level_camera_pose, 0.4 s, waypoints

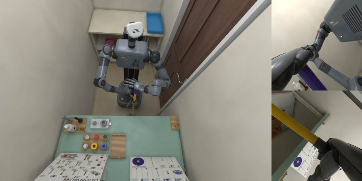R 38 1177 370, -22 0 -97, 97 0 -22, 32, tips 17 -10 123, 24 39 67, 6 39 66, -13 36 60. L 38 899 468, -43 88 18, 81 47 -35, 28, tips 58 -103 74, 33 -143 97, 6 -153 101, -22 -144 97. Base. Camera 2051, 6 90 44, 100 -6 0
R509794343478500403597500478032t500500500i500500500m500500500r500500500 L510725367457588518581547465028t500500500i500500500m500500500r500500500 B500500500

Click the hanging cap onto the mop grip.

R509794343478501403597499478035i500502497m500503496r500502498 L510726367457588518581547465028t500500501r500500499
